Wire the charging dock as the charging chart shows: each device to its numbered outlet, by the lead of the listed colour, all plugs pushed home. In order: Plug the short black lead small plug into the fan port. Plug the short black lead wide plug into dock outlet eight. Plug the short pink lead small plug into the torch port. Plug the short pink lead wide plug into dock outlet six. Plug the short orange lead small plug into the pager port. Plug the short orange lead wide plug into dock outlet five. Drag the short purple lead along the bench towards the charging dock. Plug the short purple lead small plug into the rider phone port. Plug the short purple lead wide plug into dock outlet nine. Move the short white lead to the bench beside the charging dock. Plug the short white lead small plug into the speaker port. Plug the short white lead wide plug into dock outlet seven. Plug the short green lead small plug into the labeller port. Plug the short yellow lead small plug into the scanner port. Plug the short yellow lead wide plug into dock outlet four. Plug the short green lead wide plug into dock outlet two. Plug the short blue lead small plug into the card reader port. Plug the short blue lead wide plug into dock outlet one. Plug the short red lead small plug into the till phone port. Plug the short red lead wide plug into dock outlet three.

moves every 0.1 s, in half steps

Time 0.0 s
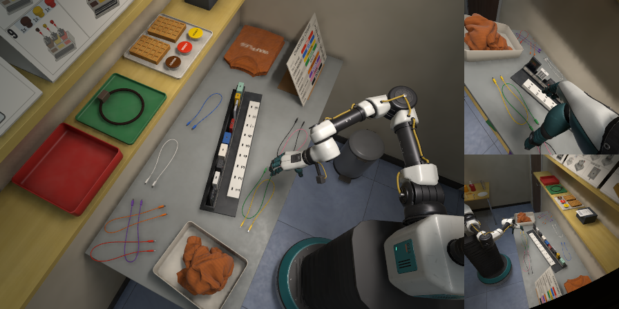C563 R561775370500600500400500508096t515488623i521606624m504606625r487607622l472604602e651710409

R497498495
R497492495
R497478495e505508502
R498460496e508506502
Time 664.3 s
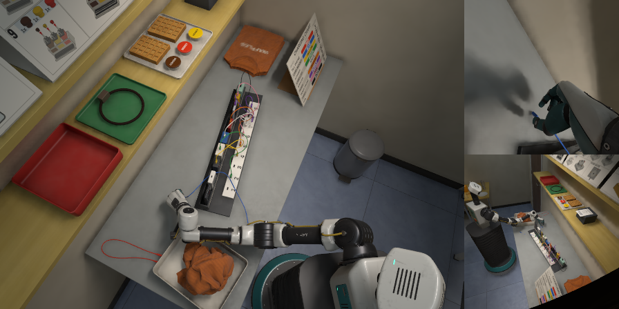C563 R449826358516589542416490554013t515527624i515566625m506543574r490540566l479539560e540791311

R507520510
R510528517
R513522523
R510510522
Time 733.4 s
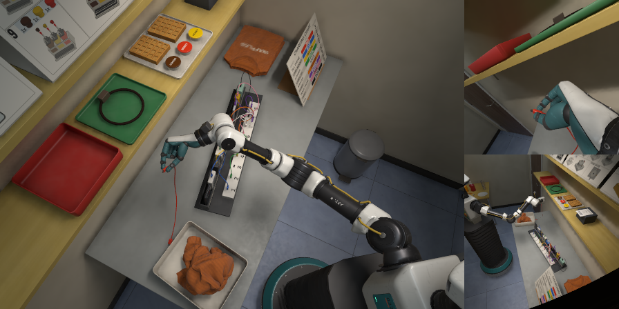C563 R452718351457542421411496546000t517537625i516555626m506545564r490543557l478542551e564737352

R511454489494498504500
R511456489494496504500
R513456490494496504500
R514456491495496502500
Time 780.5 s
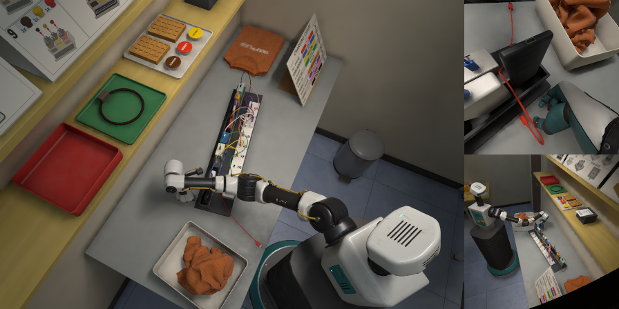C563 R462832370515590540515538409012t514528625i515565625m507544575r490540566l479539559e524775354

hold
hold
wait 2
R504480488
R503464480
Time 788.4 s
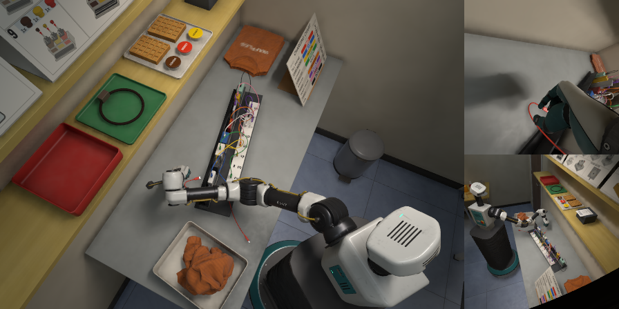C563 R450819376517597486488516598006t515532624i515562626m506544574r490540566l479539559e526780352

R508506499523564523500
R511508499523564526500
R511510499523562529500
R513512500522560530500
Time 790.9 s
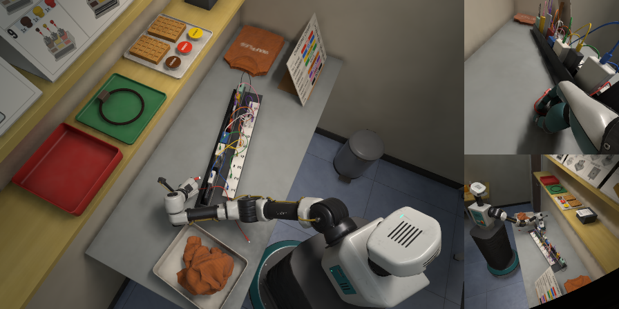C563 R452834378473592529574500568006t515532624i515562626m506544574r490540566l479539559e525787336

Rt500505500i501494500
hold
Rt500506500i501493500
Rt500505500i501493500
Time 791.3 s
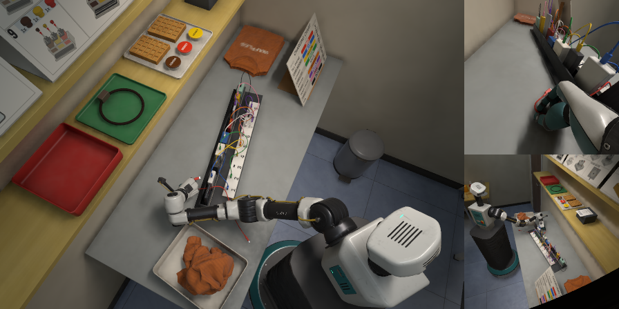C563 R452834378473592529574500568000t516537625i516556626m506544574r490540566l479539559e525787336

Rt499505500i501494499
Rt499505500i501494499
Rt499507500i501495499
Rt499508499i500495499
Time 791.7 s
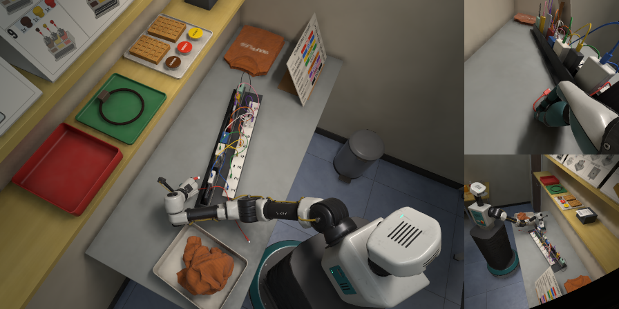C563 R452834378473592529574500568000t516540626i517551626m506544574r490540566l479539559e525787336

Rt499508499
Rt499507497i500495498
Rt500514496i502489496m500500497r500500497l500501498
Rt500515495i502488495l501500497
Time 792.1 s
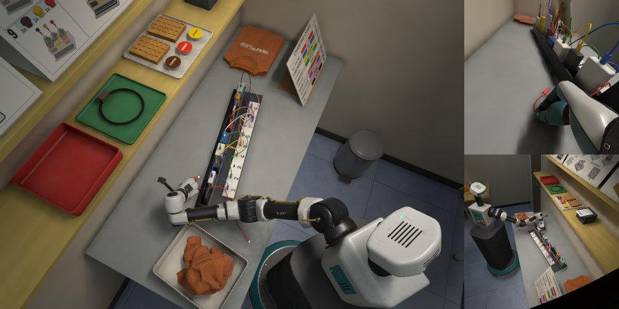C563 R452834379473592529574500568000t515540626i517549625m506544573r490540565l479539558e525787336

Rt500517495m500500497r500500497
Rm500500497r500500497l501501498
Rm500500497r500500497l501500498
Rm500500497l500500498
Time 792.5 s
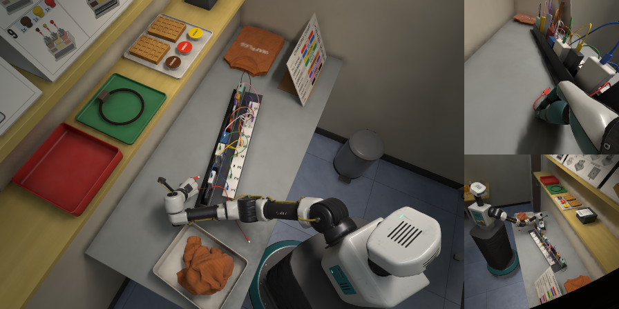C563 R452834378473592529574500568000t515541626i517551625m506544569r490540561l479540555e525787336

Rm500500497r500500497l500500498
R506496499m500500497l500500498
R504486498500494500500m500500497r500501497l500501498
R501474496500488500500m500500497l500501498
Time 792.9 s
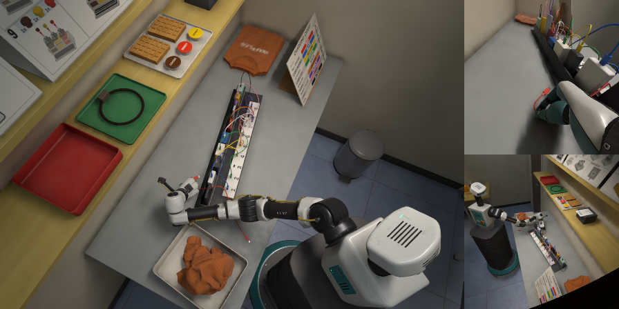C563 R452833378473592528572500569000t514542626i517551625m506544565r490540558l479540553e526788337

R498468493502480501500r500501498
R496474492502476501500m500501498r500501499l500501499
R497480490502472501500r500501499l500501499
R496482492502474501500m500501499r500501499
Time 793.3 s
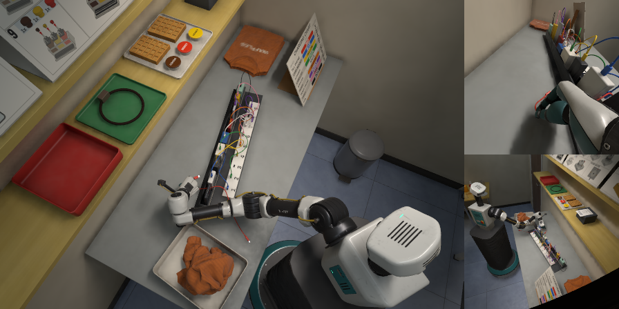C563 R450829377468592524559500581000t514542626i517551625m506545563r490541557l478541551e530790341

R499486494502484501500t501501499i500499500m500499504r500500503l501499502
Rm500499507r500499505l501498505
R501494498500498500500m500499508r500499507l501498506
Rt501505498i501495499
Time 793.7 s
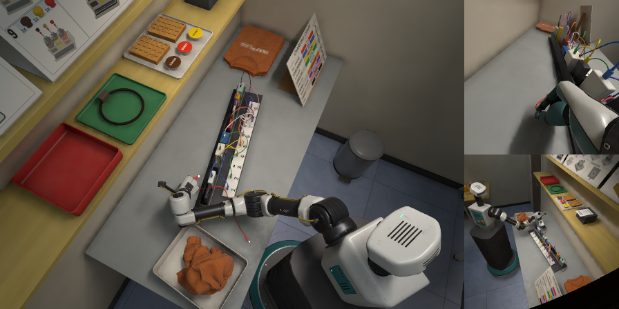C563 R450828376467592522555500584000t515540626i516552626m506543570r490540562l479539556e532791343

hold
Rt501506498
Rt501507498i501495499
Rm500500499r500500499l500500499
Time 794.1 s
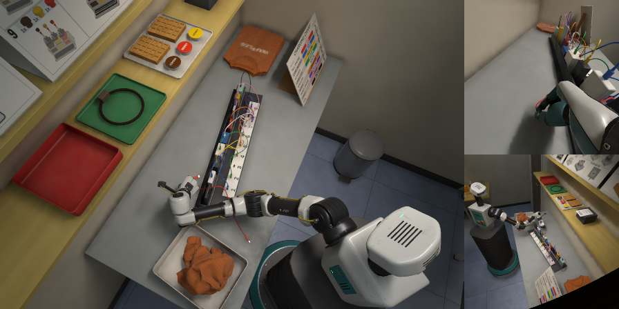C563 R450828376467592522555500584000t515541625i517552626m506544572r490540564l479539557e532791343

Rt500506498
Rt500504498i500498499
Ri500499500m500500501r500500501l500500501
Rt500503499i499501500m500500502
Ri500501500r500500502l500500502
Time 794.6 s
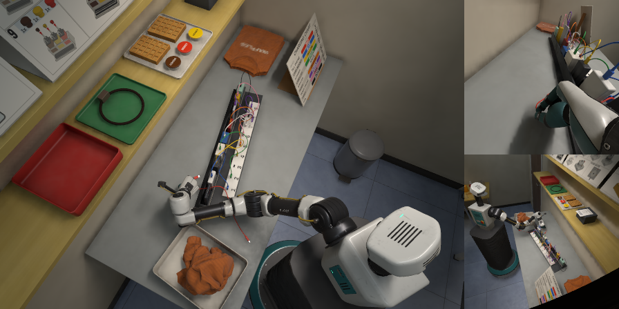C563 R450828376467592522555500584000t514539625i517551625m506543572r490540564l479539558e532791343

Rt501506498i501498499
Rt500504499i500501500
Rt501503499i500502501m500500501
Rt500503499r500500501
Rm500500501l500500501
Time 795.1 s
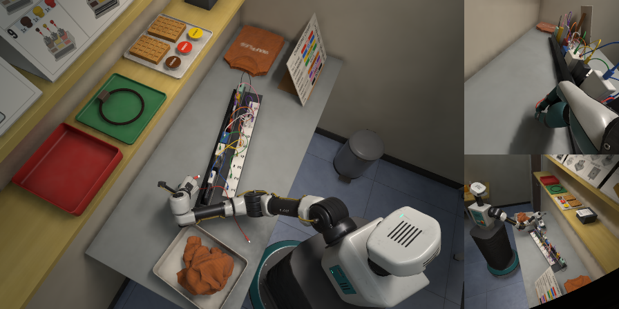C563 R450828376467592522555500584000t514539625i517552626m506543573r490540565l479539559e532791343

Rt501507498i501497499m500500499r499500500l501500500
Ri501496498m500500498r500500498l500500498
R508496499498500493500t501504498i500499499r500500498l500500498
R513494500497498485500t500497499i498507500m500500501r500500499l501500500
R517492501496496476500t500491499i498514501m500500502r500500502l500500502
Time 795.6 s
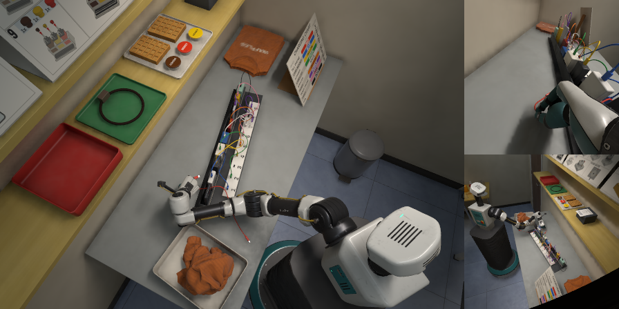C563 R451828376471593521555498584000t514539624i517551626m506543572r490540564l479539558e532791343

R518492499496496473500t500490500i497517501
R520492498497496475500i499510500m500500501
R517494498497498478500
R514494498498498483500
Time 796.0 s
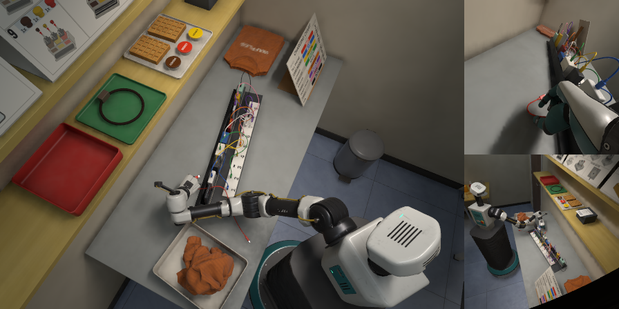C563 R455827376487597518551491585010t514529624i516565626m506544574r490540566l478539559e529789341

Rt501500500
Ri499500500
hold
Rt500501500
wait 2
R502508497
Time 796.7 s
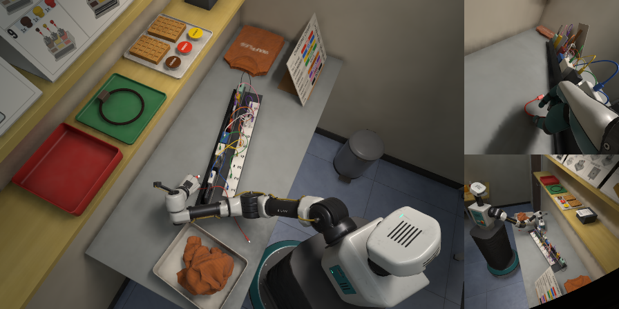C563 R456827376490598518551490586009t515530624i515565626m506543574r490540566l478539559e528788341

R504518495
R505524494
R505520497
R504514498
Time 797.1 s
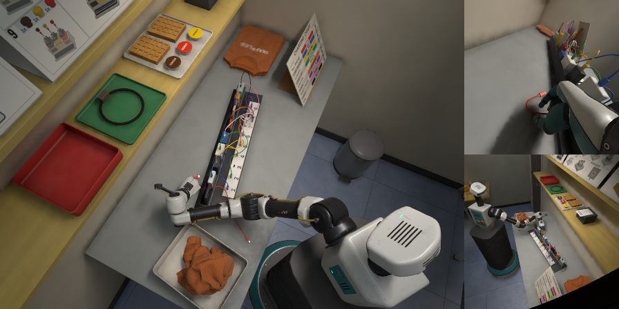C563 R456832375490598518551490586009t515530624i515565626m506543574r490540566l478539559e528789339

R504504498
hold
hold
Ri500499500
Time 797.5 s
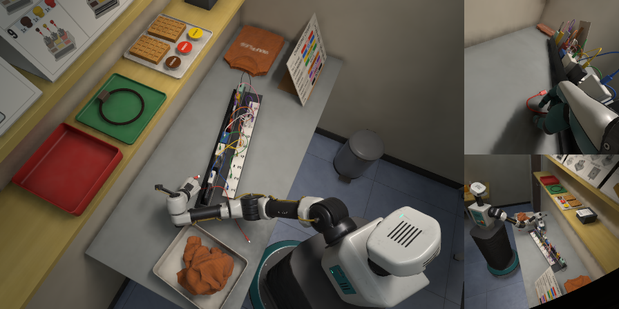C563 R456833375490598518551490586009t515530624i515565626m506543574r490540566l478539559e529790339

hold
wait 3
R500494500
hold
hold
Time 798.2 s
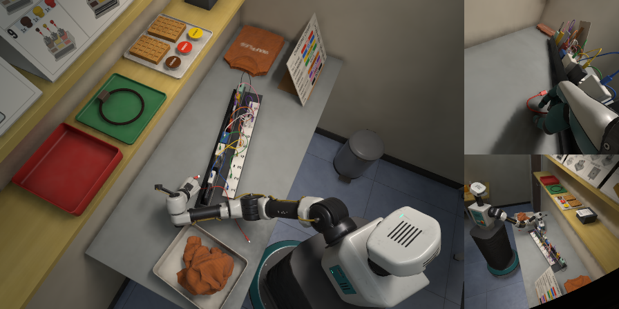C563 R456832375490598518551490586009t515530624i515564626m506543574r490540566l478539559e528789339

hold
Rt500504500i501494500
hold
Rt500504500i501494500
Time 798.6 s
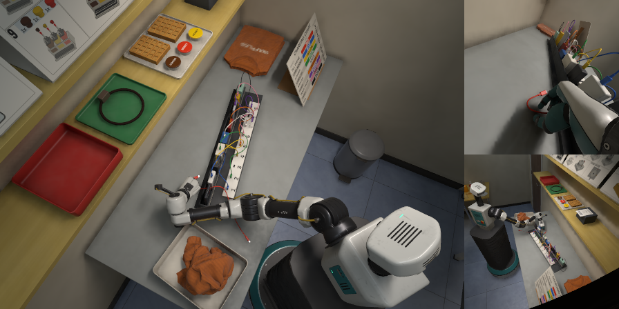C563 R456832375490598518551490586004t515533624i516560626m506543574r490540566l478539559e528789339

Rt500504500i501494500
Rt500504500i501494500
Rt500504500i501494499
Rt500504500i501494499
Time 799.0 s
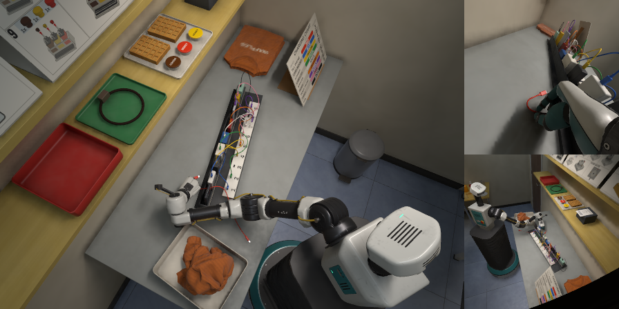C563 R456832375490598518551490586000t515537624i517553626m506543574r490540566l478539559e528789339

Rt499504500i500495499
Rt500505500i500495499
Rt500506500i501495499
Rt500508499
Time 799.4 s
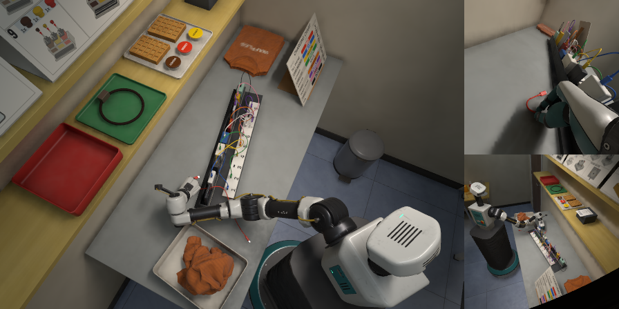C563 R456832375490598518551490586000t515538625i517552626m506543574r490540566l478539559e528789339

Rt500508499
Rt500507498i500497499
Rt501511497i500493497m500500499r500500499l501500499
Rt502513496i501490496m500500497r500500497l501500497
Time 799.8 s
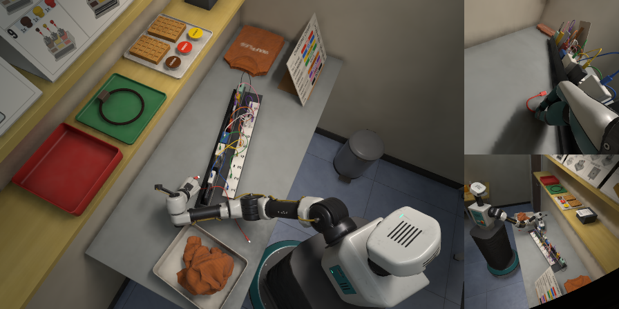C563 R456832375490598518551490586000t513540626i517549625m506543574r490540566l478539559e528789339

hold
Rm500500497r500500497
Rm500500497r500500497l501500498
Rm500500497r500500497l501501498
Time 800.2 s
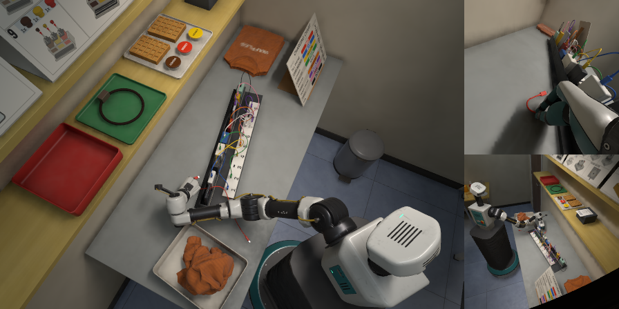C563 R456832375490598518551490586000t513539626i517548624m506544569r490540562l479539556e528789339

Rm500500497r500500497l500501498
Rm500500497r500500497l500500498
Rm500500497l500500498
Rm500500497r500501497l500501498
Rm500500497l500501498
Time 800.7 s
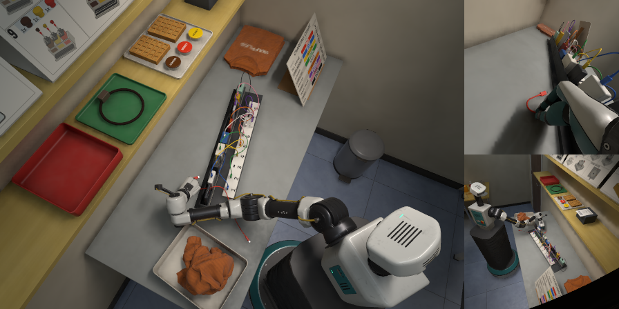C563 R456832375490598518551490586000t513539626i517548624m506544565r491541558l479541552e528789339

Rm500501498
Rr499501499l500501499
Rm500501499
Rr499502499
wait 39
R503488500491494498500t503513496i501494497m500500501r500500501
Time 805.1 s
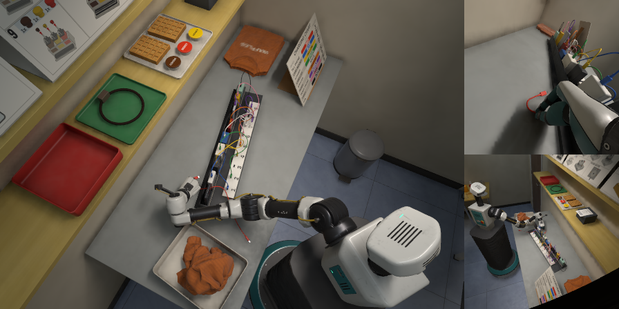C563 R456832375490598518551490586000t512539626i517547624m506545563r490543556l478542551e528789339

R503482502481488495500t503504498i500503500m500499505r500498503l501499503
R505478507474484494500t503494499i498514502m500499509r500498505l501497505
R508482509472484493500t503491499i498517501m500501508r500498508l500498504
R513488513473484492500m500500506
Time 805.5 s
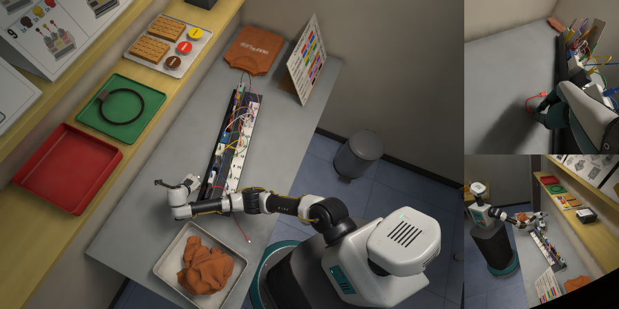C563 R456830376493600502542501591000t515535625i516556627m506544570r490540561l479539555e530787346

R514492514475484493500i499508499m500500504r500500504l500500502
R516494515474484494500m500500501r500500502
R516494515474484494500m500499501
R516494515472484493500r500500501l500500502
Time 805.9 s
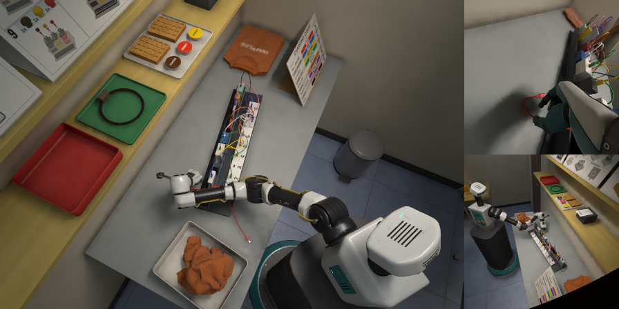C563 R459829378498599484533516593009t516530625i515564626m507544574r490540565l478539557e533783357

R516498512475484493500
R511508509481488495500
R508520503490494497500l501500501
R504516501
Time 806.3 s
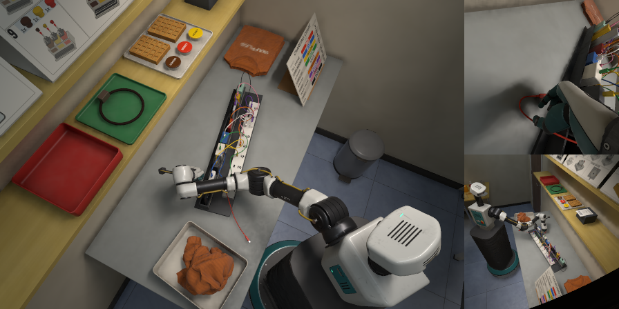C563 R461831380504595470526528593009t516530625i515564626m507543574r490540566l478539559e535780363

hold
hold
hold
hold
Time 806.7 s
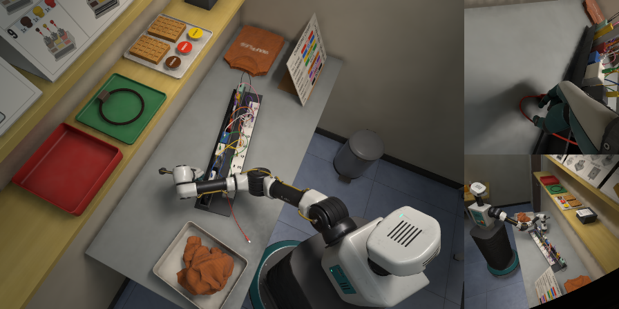C563 R461832380504595470526528593009t516530625i515564626m507543574r490540566l479539559e535780362

hold
R501498508
R499498517
R496496525
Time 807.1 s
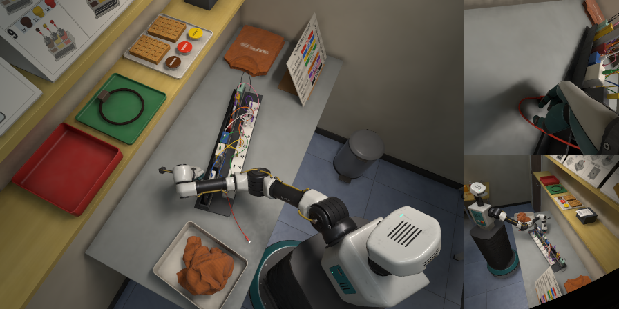C563 R461833382504595470526528593009t516530625i515564626m507543574r490540566l479539559e534779362

R493496525
R491496524
R491496521
R488496518
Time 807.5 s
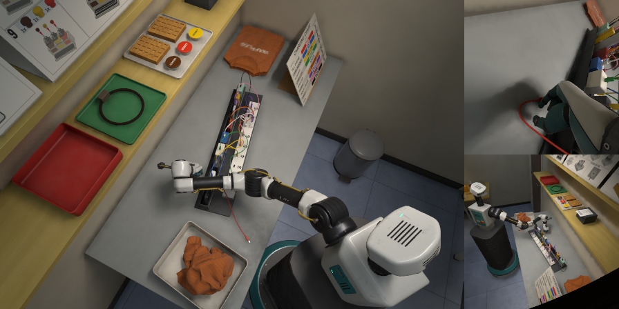C563 R459833387504595470526528592009t516530625i515564626m507543574r490540566l479539559e531778360

R485496519
R486496517
R488496516
R493496509
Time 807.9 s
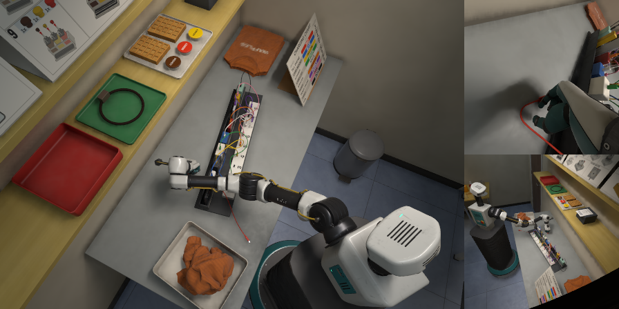C563 R455833391504595470526528592009t516530625i515564626m507543574r490540566l479539559e525776355

hold
hold
hold
R504494498500498500500
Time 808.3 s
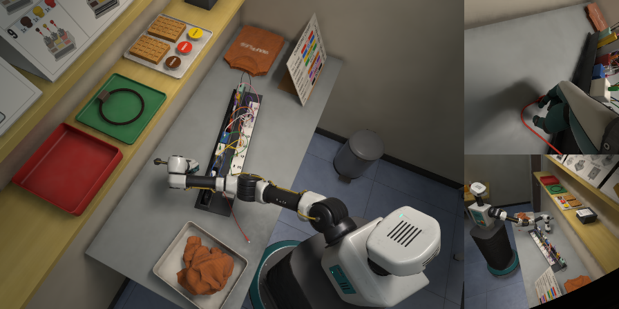C563 R455833391504595470526528593009t516530625i515564626m507543574r490540566l479539559e524775354

hold
hold
hold
hold
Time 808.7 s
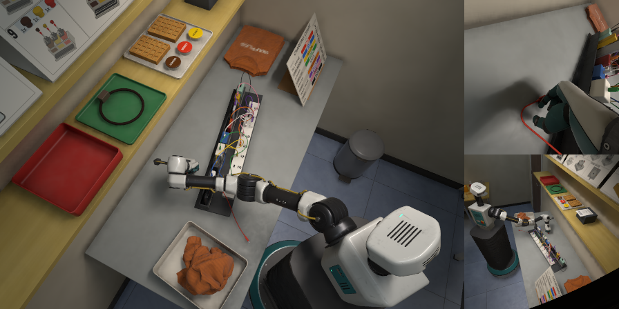C563 R455833391505595470525528593009t516530625i515564626m507543574r490540566l479539559e524775354

R505496497
hold
R507496498
hold
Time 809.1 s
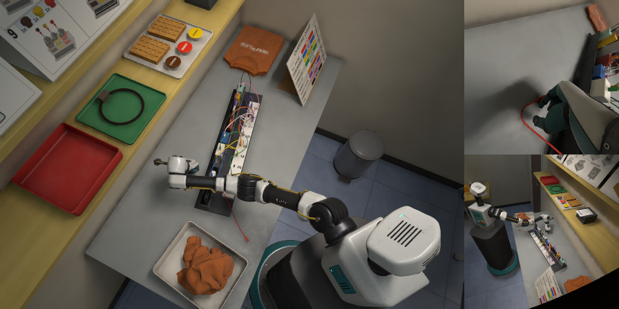C563 R455833391505595470525528593009t516530625i515564626m507543574r490540566l479539559e524775354

hold
hold
hold
hold
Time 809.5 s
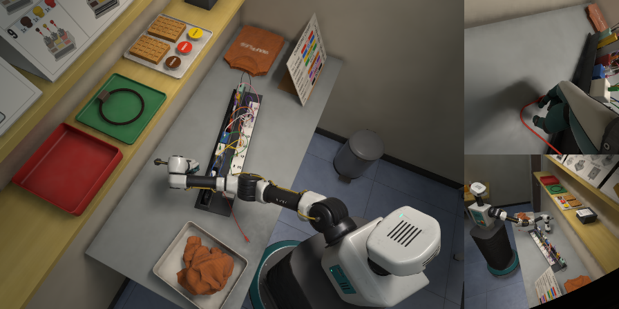C563 R455833391505595470525528593009t516530625i515564626m507543574r490540566l479539559e524775355

hold
hold
hold
hold
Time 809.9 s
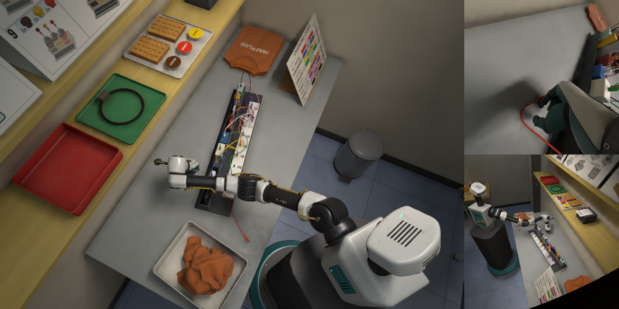C563 R455833391505595470525528593009t516530625i515564626m507543574r490540566l479539559e524775355

hold
hold
hold
hold
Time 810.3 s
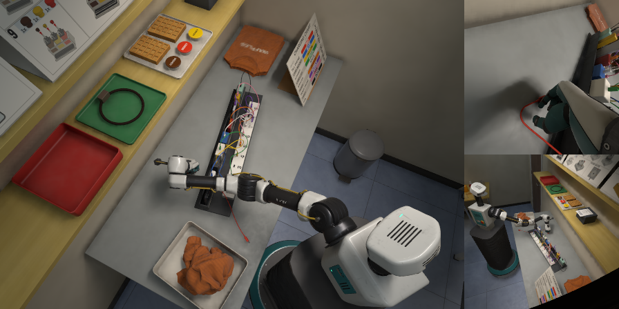C563 R455833391505595470525528593009t516530625i515564626m507543574r490540566l479539559e524775355

hold
hold
hold
hold
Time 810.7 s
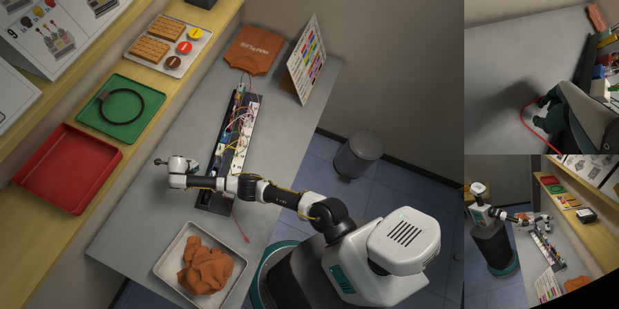C563 R455833391505595470525528593009t516530625i515564626m507543574r490540566l479539559e524775355

hold
hold
hold
hold
